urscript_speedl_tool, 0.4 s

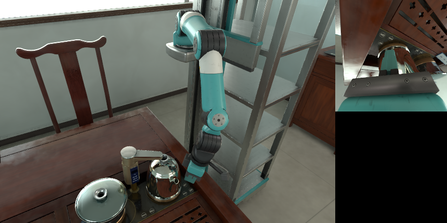R 87 658 517, -25 97 0, -29 -8 -95, 0. Camera 714, 0 57 82, 100 -1 0

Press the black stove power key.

speedl(in_tool([0.016, -0.028, 0.118, 0.05, -0.23, -0.40]), a=5)
rq_move(255)
